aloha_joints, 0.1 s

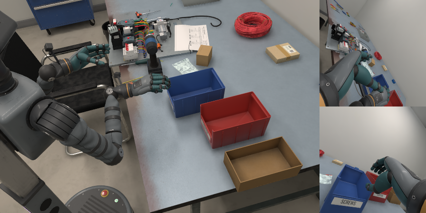R joints 15 12 -33 104 108 87 -102, 503 -242 173, 59 -57 -57, 28 -51 81, 47, tips 15 16 124, 21 78 125, 4 78 125, -12 78 122, -28 80 109. L joints 23 14 -42 144 -11 -75 118, 421 -32 329, 51 -85 -12, -86 -51 3, 96, tips 15 12 123, 21 -106 124, 4 -106 125, -13 -107 122, -28 -104 102. Torso joints 692. Camera -152 -715 906, 54 42 -73, 52 -85 -11
[0.402, 0.251, -0.734, 2.511, -0.193, -1.311, 2.052, 1.00, 0.015, 0.012, 0.123, 0.021, -0.106, 0.124, 0.004, -0.106, 0.125, -0.013, -0.107, 0.122, -0.028, -0.104, 0.102, 0.261, 0.211, -0.581, 1.823, 1.887, 1.517, -1.773, 0.49, 0.015, 0.016, 0.124, 0.021, 0.078, 0.125, 0.004, 0.078, 0.125, -0.012, 0.078, 0.122, -0.028, 0.080, 0.109, 0.692]

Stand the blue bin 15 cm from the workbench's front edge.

[0.402, 0.251, -0.734, 2.510, -0.192, -1.311, 2.052, 1.00, 0.015, 0.012, 0.123, 0.021, -0.106, 0.124, 0.004, -0.106, 0.125, -0.013, -0.107, 0.122, -0.028, -0.104, 0.102, 0.313, 0.226, -0.673, 1.730, 1.938, 1.522, -1.792, 0.49, 0.015, 0.016, 0.124, 0.021, 0.078, 0.125, 0.004, 0.078, 0.125, -0.012, 0.078, 0.122, -0.028, 0.080, 0.109, 0.692]
